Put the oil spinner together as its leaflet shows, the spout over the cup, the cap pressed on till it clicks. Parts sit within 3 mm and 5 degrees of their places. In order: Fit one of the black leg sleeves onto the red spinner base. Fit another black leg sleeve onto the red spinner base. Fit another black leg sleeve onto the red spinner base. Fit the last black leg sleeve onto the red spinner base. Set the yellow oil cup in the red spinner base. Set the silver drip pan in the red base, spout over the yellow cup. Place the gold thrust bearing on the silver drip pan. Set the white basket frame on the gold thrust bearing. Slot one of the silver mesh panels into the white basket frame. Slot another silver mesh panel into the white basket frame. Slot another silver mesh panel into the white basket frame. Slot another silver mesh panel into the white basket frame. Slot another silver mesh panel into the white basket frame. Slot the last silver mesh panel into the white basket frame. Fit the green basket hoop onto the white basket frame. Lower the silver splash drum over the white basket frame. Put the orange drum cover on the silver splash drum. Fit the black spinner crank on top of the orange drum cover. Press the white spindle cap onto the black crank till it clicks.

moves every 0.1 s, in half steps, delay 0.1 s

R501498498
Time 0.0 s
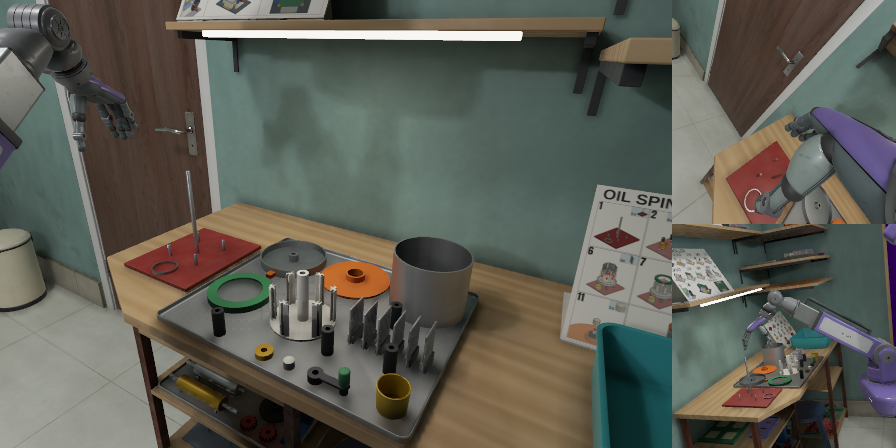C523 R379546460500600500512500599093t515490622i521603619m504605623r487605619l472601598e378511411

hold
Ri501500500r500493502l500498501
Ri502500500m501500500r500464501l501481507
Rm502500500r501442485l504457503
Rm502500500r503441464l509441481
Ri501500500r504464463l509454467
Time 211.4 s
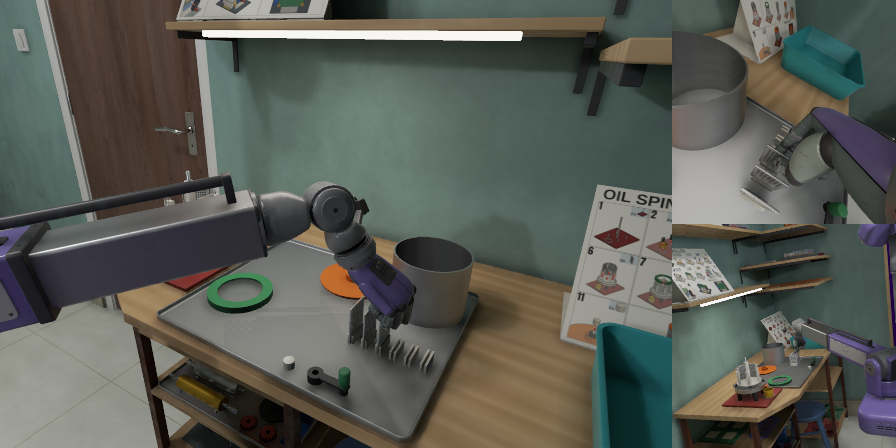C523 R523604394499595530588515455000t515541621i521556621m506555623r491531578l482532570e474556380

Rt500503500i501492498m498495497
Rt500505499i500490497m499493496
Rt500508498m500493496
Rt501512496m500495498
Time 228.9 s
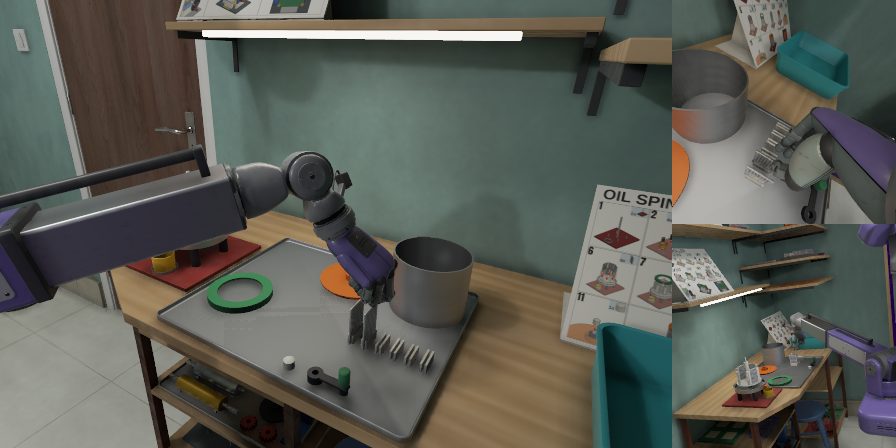C523 R516595395499595530587515453011t514534621i521560622m504560623r491531578l482532570e467548382

R509536505501496498500
R508538507
R506532508500498500500
R502522505
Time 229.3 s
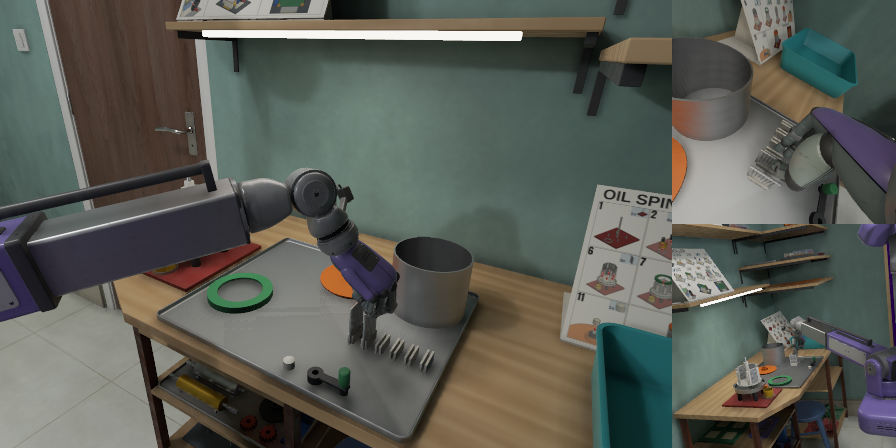C523 R517602397499595530588515455011t514534621i521560622m504560623r491531578l482532570e468555383

R500514500
R498504499
R498500499
hold
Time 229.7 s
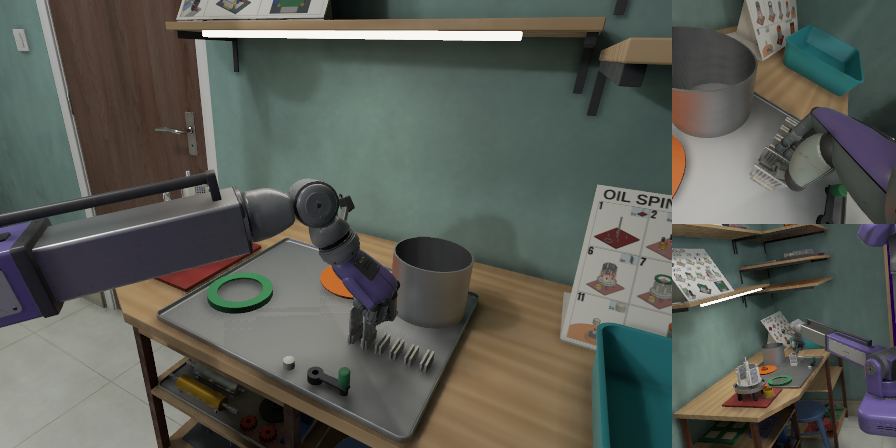C523 R517604397499595530588515455011t514534621i521560622m504560623r491531578l482532570e468556383

hold
Rt501506500i500493498m500493499
hold
hold
hold
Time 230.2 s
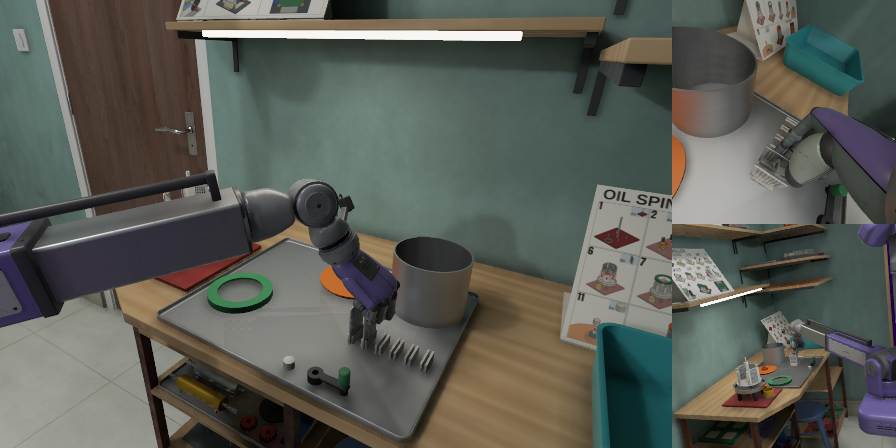C523 R517604397499595530588515455001t515538622i521555621m504554622r491531578l482532570e468556383

Rt500503500i499495499m500498499
Rt500505500i499493498m500497499
Rt500506499i499492497m500496498
Rt500508498i500492497
Rt501510497i500496499
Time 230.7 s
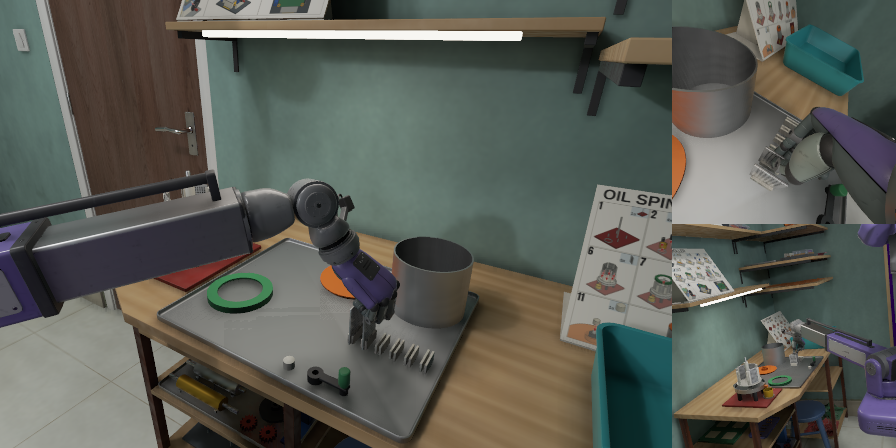C523 R517604397499595530588515455000t515538623i520552620m504553621r491531578l482532570e468556383

Rt501512495i501498499m501498499
hold
hold
R498492499
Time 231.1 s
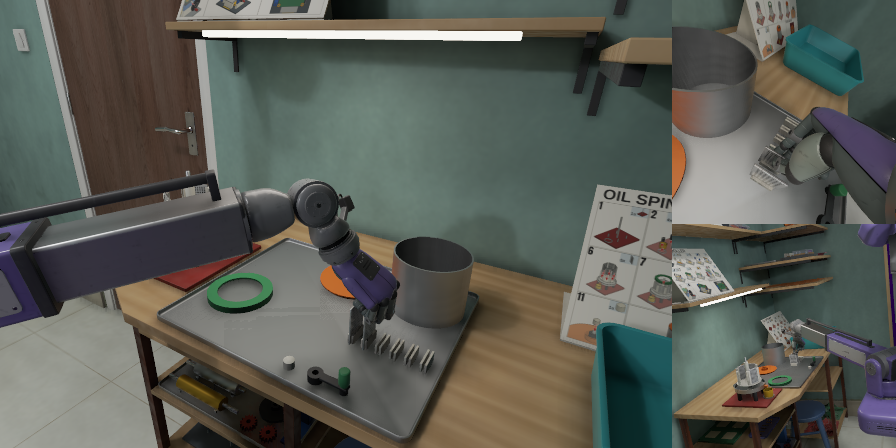C523 R517604397499595530588515455000t515539623i522553621m505553622r491531578l482532570e468556383

R498486499
R498480499
R498478499
R498484499
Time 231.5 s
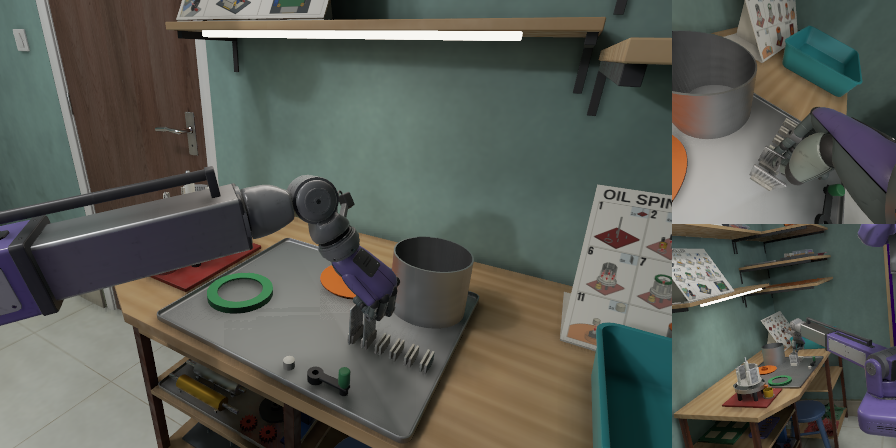C523 R517602397499595530588515455000t515539622i522553621m505554622r491531578l482532570e468554383

hold
Rt499501499i499501500m499500500
Rt499502499i498502500
Rt499503498i497504501m498499500
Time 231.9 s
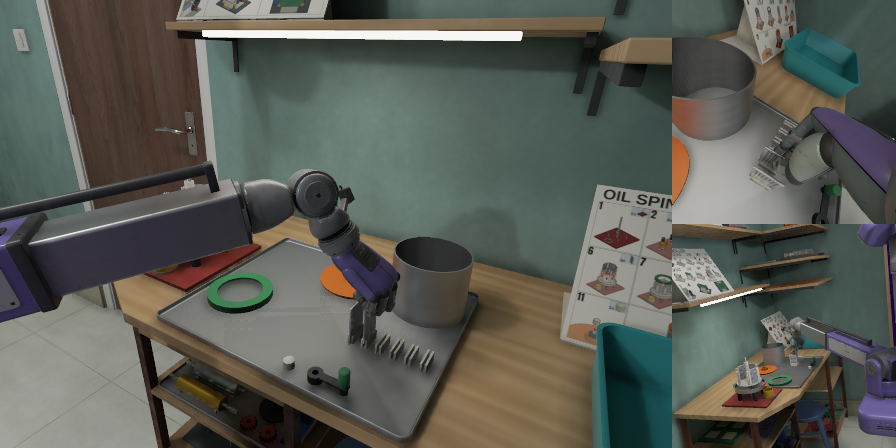C523 R517601397499595530588515455000t515538623i521554621m504554622r491531578l482532570e468553383

R500502500t500505498i498504501m499498500
R498512499t500506497i500501500
R498518499t501506498i502498500m502496499
R499516497
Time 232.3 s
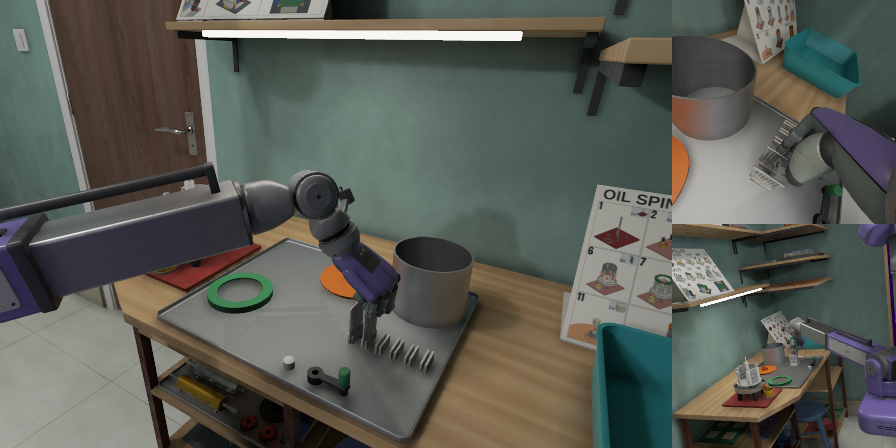C523 R517603397499595530588515455000t514540621i520557621m503555623r491531578l482532570e468555383

R499510497
hold
R498500499
hold
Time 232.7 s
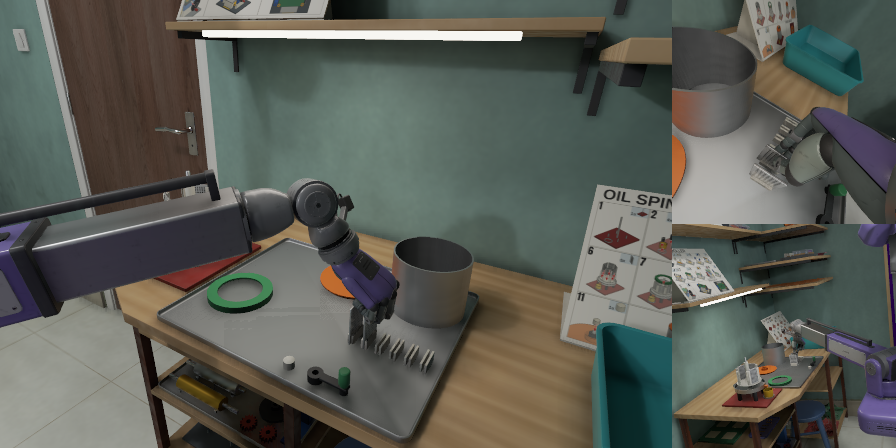C523 R517604397499595530588515455000t515540622i521556621m505554623r491531578l482532570e468556383

hold
Rt498492500i500506501m500508500
Rt498487499i500509502
Rt498486499i500507501m501508500
Rt500497500i500501500m500502500
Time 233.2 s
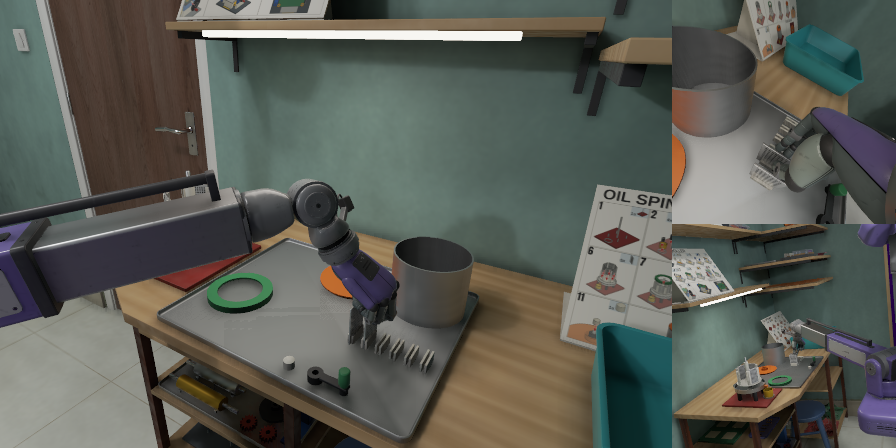C523 R517604397499595530588515455020t513528621i521563623m505562623r491531578l482532570e468556383

Rt500504501i500497500m499499500
Rt501509501m499498500
Rt501505501
Rt500502500m500499500
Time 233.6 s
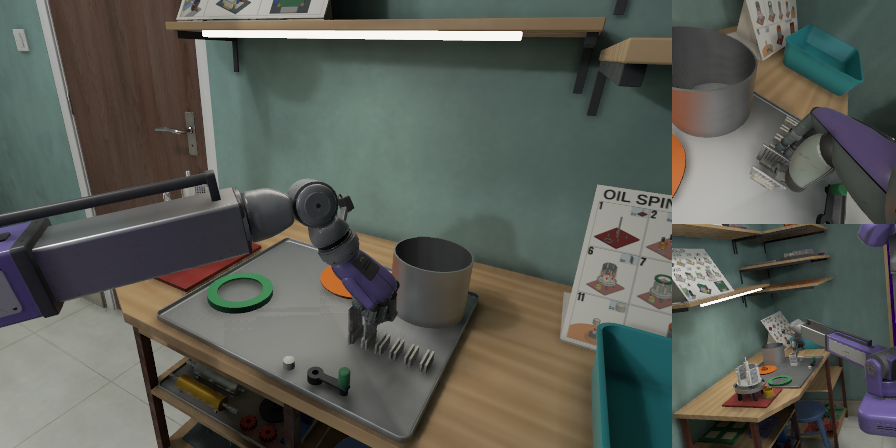C523 R517604397499595530588515455011t514535622i521561622m504561623r491531578l482532570e468556383

hold
Rt500499500
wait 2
R498488499
R498478499
R498466499
R500462500
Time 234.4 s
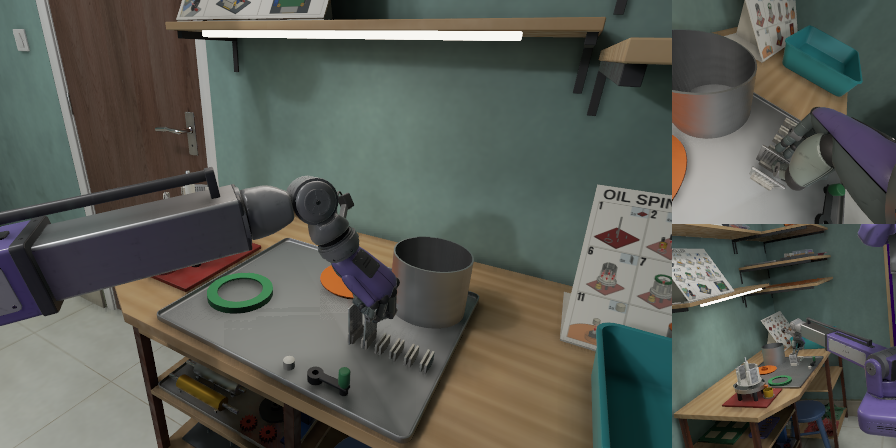C523 R517602397499595530588515455011t514534622i521560622m504560623r491531578l482532570e468554383

R500478500
R502504501502502501500
R503524503
R504530506
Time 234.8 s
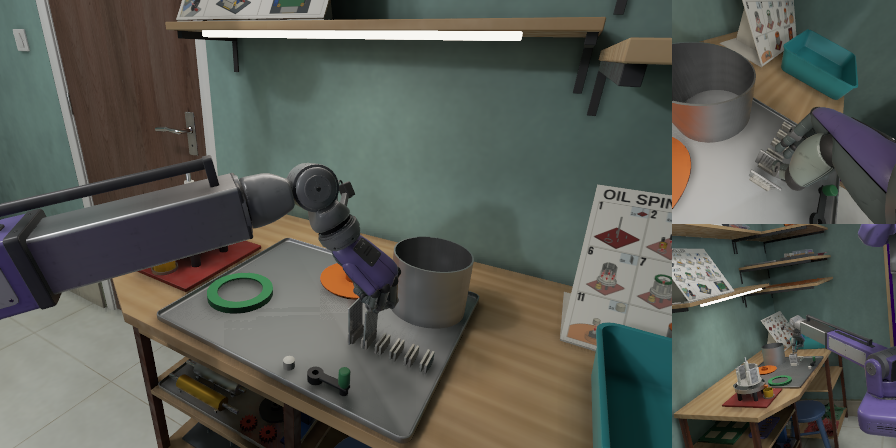C523 R517599397499595530588516454011t514534622i521560622m504560623r491531578l482532570e469553383

R502526505
R499518502
hold
hold
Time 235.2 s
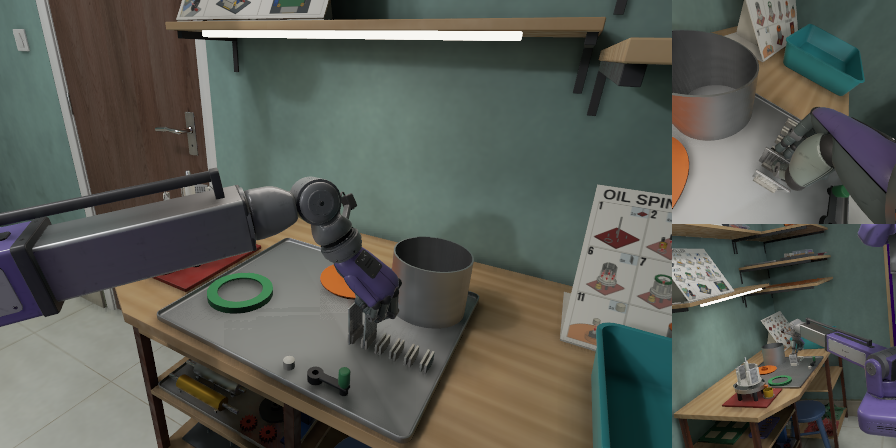C523 R518604398499595530588516454011t514534622i521560622m504560623r491531578l482532570e469556384

hold
Rt500506500i500493498m500493499
hold
hold
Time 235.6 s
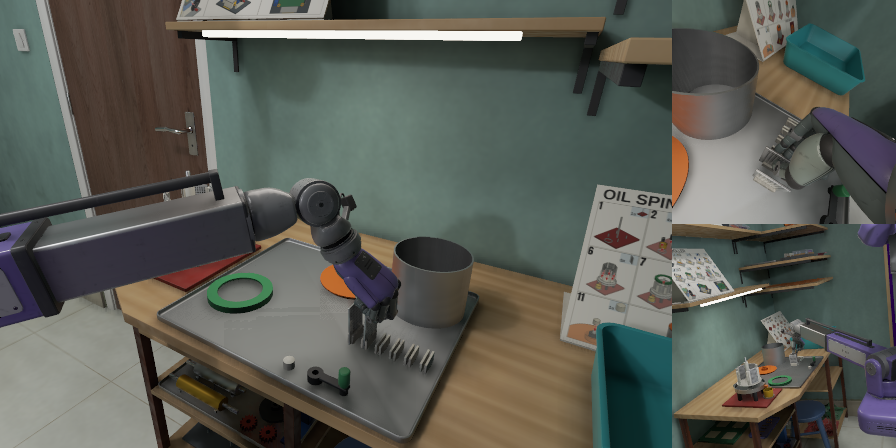C523 R518604398499595530588516454001t514538622i521555621m504555622r491531578l482532570e469556384

hold
Rt501504499i500496499m500498499
Rt502506498i499493498m500497499
Rt502508497i499493498m500496498
Rt502509496i499492497m501496498
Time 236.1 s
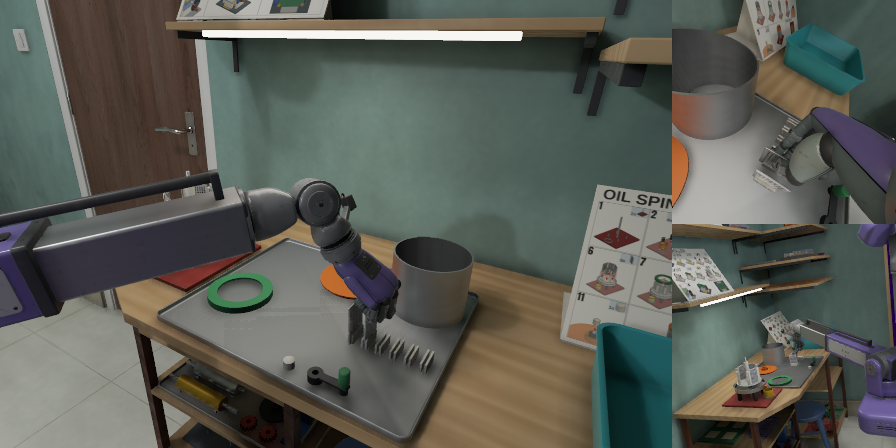C523 R518604398499595530588516454000t514538623i521553620m504554622r491531578l482532570e469556384

Rt503510496i500495499
Rt503512495i500497499m501497498
hold
hold
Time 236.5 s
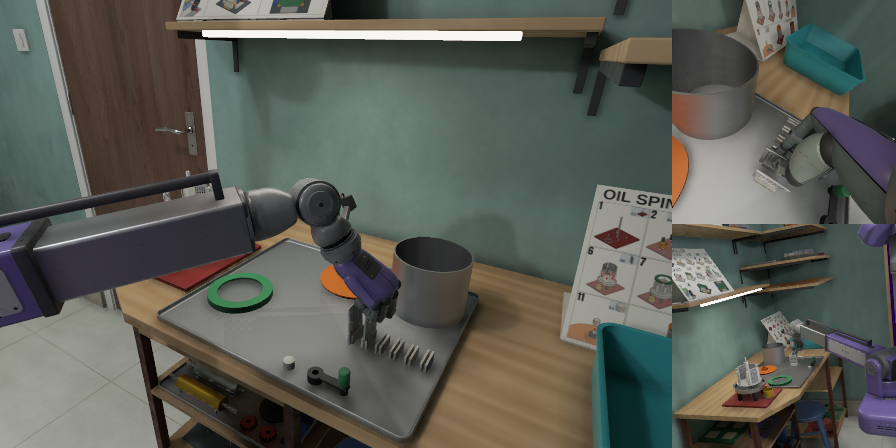C523 R518604398499595530588516454000t515539622i521553620m505553621r491531578l482532570e469556384

R498492499
R498486499
R498480499
R500478500
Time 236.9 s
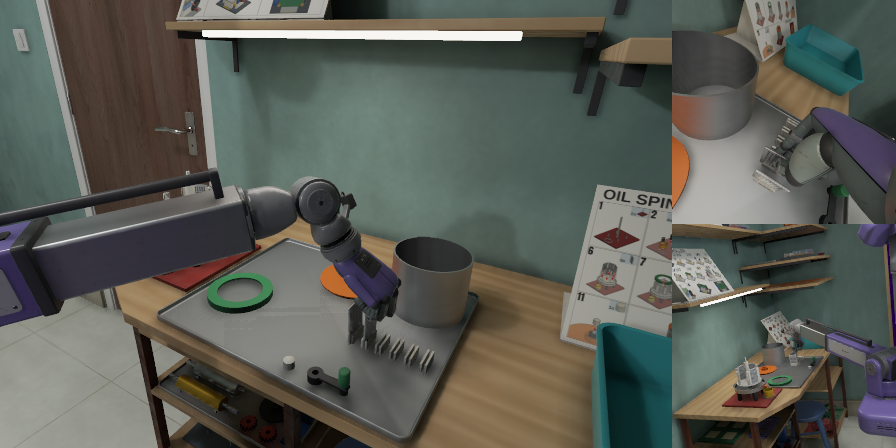C523 R518603398499595530588516454000t515539622i521553620m505553621r491531578l482532570e469555384

hold
hold
R498498499
hold
hold
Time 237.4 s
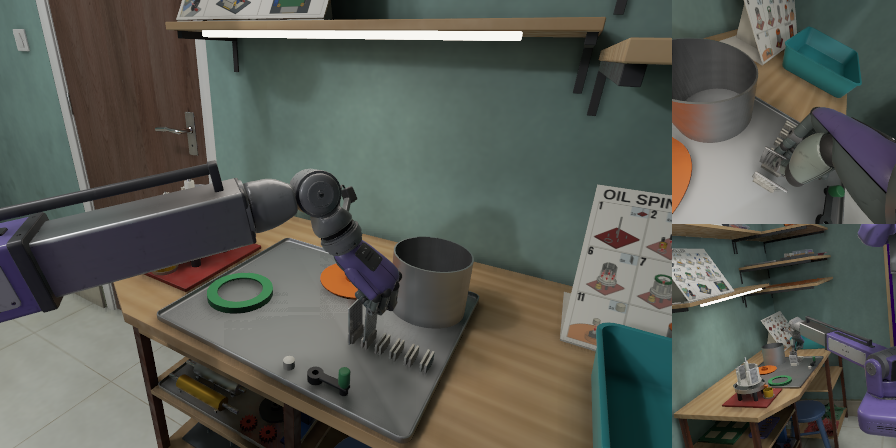C523 R518601398499595530588516454000t515539622i521553620m505553621r491531578l482532570e469553384

R499490497
R499478497
R498454499
R495430502
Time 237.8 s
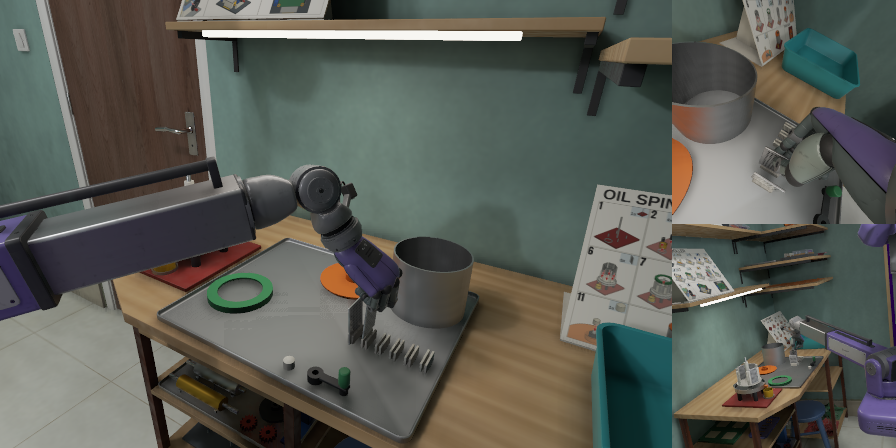C523 R518595398499595530588516454000t515539622i521553620m505553621r491531578l482532570e469550384

R490406505
R483392511
R469388521
R455396531501500498500
